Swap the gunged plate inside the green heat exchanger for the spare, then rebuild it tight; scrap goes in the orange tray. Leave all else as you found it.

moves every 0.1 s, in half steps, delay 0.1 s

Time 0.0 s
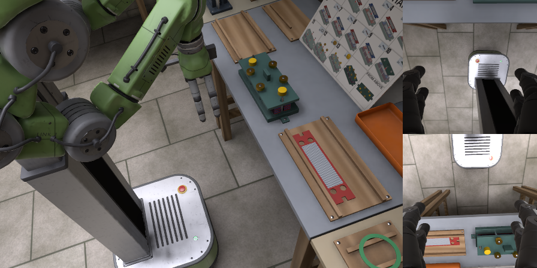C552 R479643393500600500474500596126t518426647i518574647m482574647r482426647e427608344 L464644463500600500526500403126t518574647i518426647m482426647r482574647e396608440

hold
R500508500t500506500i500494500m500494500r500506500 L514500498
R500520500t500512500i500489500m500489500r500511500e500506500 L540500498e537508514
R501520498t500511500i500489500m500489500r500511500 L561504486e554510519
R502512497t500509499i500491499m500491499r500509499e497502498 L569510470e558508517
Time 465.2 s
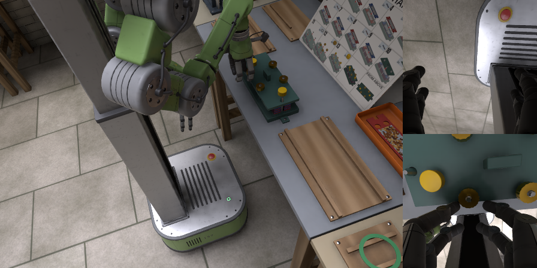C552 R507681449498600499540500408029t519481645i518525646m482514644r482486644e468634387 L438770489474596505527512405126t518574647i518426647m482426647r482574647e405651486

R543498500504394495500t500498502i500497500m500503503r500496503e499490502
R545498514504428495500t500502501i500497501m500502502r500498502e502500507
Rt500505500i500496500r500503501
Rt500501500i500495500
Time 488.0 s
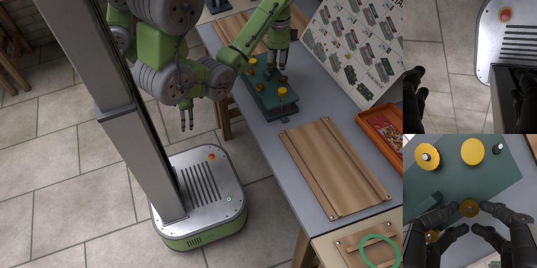C552 R539681457500600500532500595030t519476646i518522647m482510643r482491643e486642405 L439770489473596505527512405126t518574647i518426647m482426647r482574647e405651486

Ri500503500
R500500503500476500500i500502500
R501500508499434502500i500501499
R499500514499402502500
R498500516500390500500m500502500r500498500
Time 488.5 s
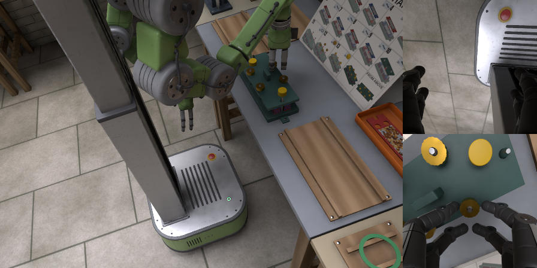C552 R539681458499600500502500600031t519478646i518525646m482511643r482490643e487640406 L439770489473596505527512405126t518574647i518426647m482426647r482574647e405651486

R493500515501390498500t500499500i500499500m500509502r500491502
R490498513501390498500i500499501m500510503r500490503
R489498511500390500500m500509503r500491503
R487500510500390500500
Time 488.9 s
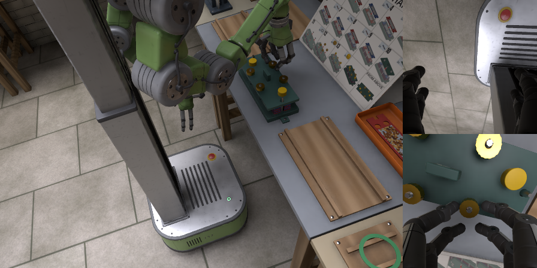C552 R538681461500600500437500578031t519477646i518525646m482517644r482483645e486637407 L439770490473596505527512405126t518574647i518426647m482426647r482574647e405651486

R488500506500412500500t500504500i500496500m500498501r500503501
R492500501500456500500i500496500
R498500499t500504500i500496500
Rt500499500i500496500m500497500
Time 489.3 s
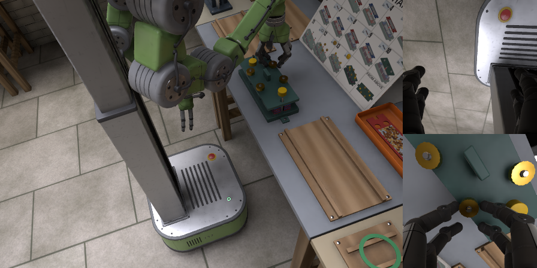C552 R536681462500600500404500528026t519479647i518521646m482519646r482482647e485635407 L439770490473596505527512405126t518574647i518426647m482426647r482574647e405651486

Rt500505499i500494499m500495499r500506498
Rt500516494i500479492m500480492r500521491
Rt500526488i500467483m500468483r500533482
Rt500527486i500464479m500470481r500530481
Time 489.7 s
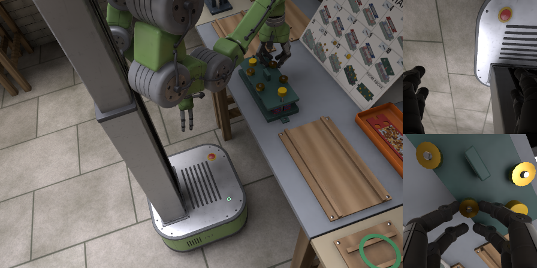C552 R536681462500600500404500529022t519481646i518519646m482507643r482494642e485635407 L439770489473596505527512405126t518574647i518426647m482426647r482574647e405651486

R503498500500518500500t499526488i500466482m500478487r500522487
R507498498500552500500t499523490i500469484m500480489r500519489e503502502
R511498496501580498500t500522491i500470486m500481490r500518490
R512498494501590498500t500521492i500471487m500482491r500517491
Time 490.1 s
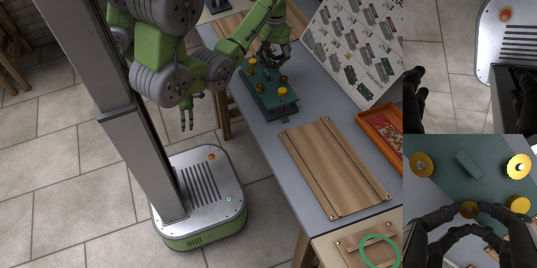C552 R537682461500600500414500550020t518482646i518518645m482506642r482496642e485635407 L439770489473596505527512405126t518574647i518426647m482426647r482574647e405651486

R511498493500590500500t500520491i500472487m500483491
R509498489500590500500t500519492i500473488m500485492r500515492
R507498488500590500500t500517493i500476490m500488494r500512494
R505498486501590498500t500515494i500478491m500489495r500510495
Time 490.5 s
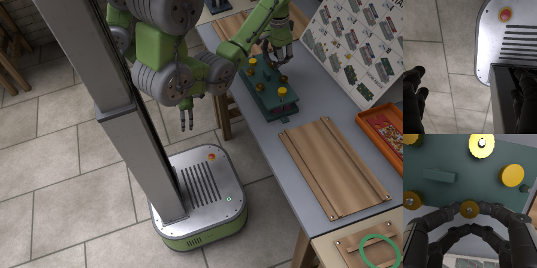C552 R538681460500600500461500592020t518482646i518518646m482506642r482496642e486638407 L439770489473596505527512405126t518574647i518426647m482426647r482574647e405651486

R503498487500590500500t501511496i500483494m500494498r500506498
R498500486500590500500t501512495m500493497r500507497
R497500488500572500500m500493497r500507497
R494500495500536500500t501512496i499483494m500494498r500506498
